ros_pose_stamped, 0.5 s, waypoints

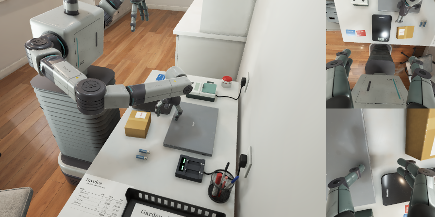R 588 -119 810, -15 0 -99, -99 0 15, 75, tips 0 -47 146, 12 45 146, -12 46 147. L 415 12 1216, 0 0 -100, 0 -100 0, 126, tips 0 75 145, 12 -74 147, -12 -74 147. Camera 796 -931 1545, -21 74 -64, 96 27 0
right_pose: {position: {x: 0.5875, y: -0.1186, z: 0.8103}, orientation: {x: 0.704, y: -0.707, z: -0.051, w: 0.052}}
right_gripper: {position: 0.0750}
right_thumb: {thumb_x: 0.0000, thumb_y: -0.0466, thumb_z: 0.1460}
right_index: {index_x: 0.0115, index_y: 0.0452, index_z: 0.1463}
right_middle: {middle_x: -0.0115, middle_y: 0.0457, middle_z: 0.1468}
left_pose: {position: {x: 0.4146, y: 0.0120, z: 1.2158}, orientation: {x: -1.000, y: 0.000, z: 0.000, w: 0.001}}
left_gripper: {position: 0.1261}
left_thumb: {thumb_x: 0.0000, thumb_y: 0.0751, thumb_z: 0.1454}
left_index: {index_x: 0.0115, index_y: -0.0740, index_z: 0.1466}
left_middle: {middle_x: -0.0115, middle_y: -0.0740, middle_z: 0.1466}

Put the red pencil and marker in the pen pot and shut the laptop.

right_pose: {position: {x: 0.5877, y: -0.1188, z: 0.8027}, orientation: {x: 0.704, y: -0.707, z: -0.051, w: 0.052}}
right_gripper: {position: 0.0758}
right_thumb: {thumb_x: 0.0000, thumb_y: -0.0466, thumb_z: 0.1450}
right_index: {index_x: 0.0115, index_y: 0.0455, index_z: 0.1463}
right_middle: {middle_x: -0.0115, middle_y: 0.0450, middle_z: 0.1462}
left_pose: {position: {x: 0.4145, y: 0.0122, z: 1.2158}, orientation: {x: -1.000, y: 0.000, z: 0.001, w: 0.001}}
